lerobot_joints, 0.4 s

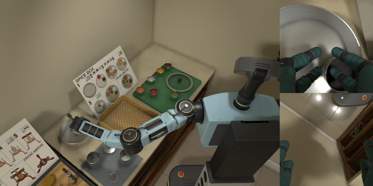R joints 0 111 22 129 120 -93 -46, 333 -297 1079, 0 0 -100, 0 100 0, 112, tips 19 -66 131, 19 66 131, -19 66 131, -19 -66 131. L joints 103 125 -109 64 -71 53 -111, 177 796 874, 49 22 -85, 68 -70 21, 14, tips 19 15 131, 19 -15 131, -19 -14 131, -19 14 130. Torso joints 672. Base. Camera -553 445 1986, 67 0 -74, -1 -100 0
{"right_j1.pos": 0.2, "right_j2.pos": 110.8, "right_j3.pos": 22.3, "right_j4.pos": 128.5, "right_j5.pos": 120.2, "right_j6.pos": -93.4, "right_j7.pos": -46.4, "right_grip.pos": 100, "right_thumb_x.pos": 18.6, "right_thumb_y.pos": -65.9, "right_thumb_z.pos": 131.1, "right_index_x.pos": 18.6, "right_index_y.pos": 65.7, "right_index_z.pos": 131.2, "right_middle_x.pos": -18.6, "right_middle_y.pos": 65.7, "right_middle_z.pos": 131.2, "right_ring_x.pos": -18.6, "right_ring_y.pos": -65.7, "right_ring_z.pos": 131.2, "left_j1.pos": 102.6, "left_j2.pos": 124.9, "left_j3.pos": -109.3, "left_j4.pos": 64.3, "left_j5.pos": -70.5, "left_j6.pos": 53.5, "left_j7.pos": -110.9, "left_grip.pos": 13, "left_thumb_x.pos": 18.6, "left_thumb_y.pos": 15.5, "left_thumb_z.pos": 131.0, "left_index_x.pos": 18.6, "left_index_y.pos": -15.0, "left_index_z.pos": 130.8, "left_middle_x.pos": -18.6, "left_middle_y.pos": -14.3, "left_middle_z.pos": 130.5, "left_ring_x.pos": -18.6, "left_ring_y.pos": 14.1, "left_ring_z.pos": 130.4, "t1.pos": 671.8, "forward.pos": 0.0, "left.pos": 0.0, "turn_left.pos": 0.0}

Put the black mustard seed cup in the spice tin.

{"right_j1.pos": 0.3, "right_j2.pos": 110.8, "right_j3.pos": 22.3, "right_j4.pos": 128.4, "right_j5.pos": 120.2, "right_j6.pos": -93.5, "right_j7.pos": -46.5, "right_grip.pos": 100, "right_thumb_x.pos": 18.6, "right_thumb_y.pos": -65.8, "right_thumb_z.pos": 131.2, "right_index_x.pos": 18.6, "right_index_y.pos": 65.7, "right_index_z.pos": 131.2, "right_middle_x.pos": -18.6, "right_middle_y.pos": 65.7, "right_middle_z.pos": 131.2, "right_ring_x.pos": -18.6, "right_ring_y.pos": -65.7, "right_ring_z.pos": 131.2, "left_j1.pos": 99.6, "left_j2.pos": 126.3, "left_j3.pos": -103.5, "left_j4.pos": 68.0, "left_j5.pos": -72.8, "left_j6.pos": 56.3, "left_j7.pos": -107.3, "left_grip.pos": 13, "left_thumb_x.pos": 18.6, "left_thumb_y.pos": 14.9, "left_thumb_z.pos": 131.3, "left_index_x.pos": 18.6, "left_index_y.pos": -15.3, "left_index_z.pos": 130.9, "left_middle_x.pos": -18.6, "left_middle_y.pos": -13.6, "left_middle_z.pos": 130.8, "left_ring_x.pos": -18.6, "left_ring_y.pos": 13.6, "left_ring_z.pos": 131.3, "t1.pos": 671.0, "forward.pos": -0.1, "left.pos": 0.0, "turn_left.pos": 0.0}
